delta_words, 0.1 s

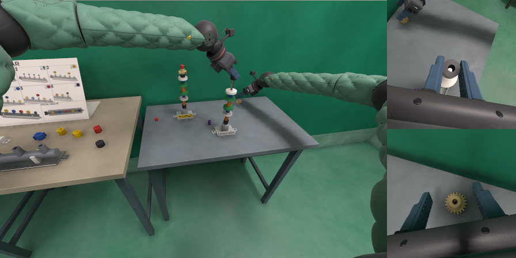R 327 479 946, -46 71 54, 76 1 65, 64. L 171 229 630, 65 71 28, 39 0 -92, 24. Camera 545, 0 64 77, 100 0 0

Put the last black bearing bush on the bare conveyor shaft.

R right 0 L down 12 close 12
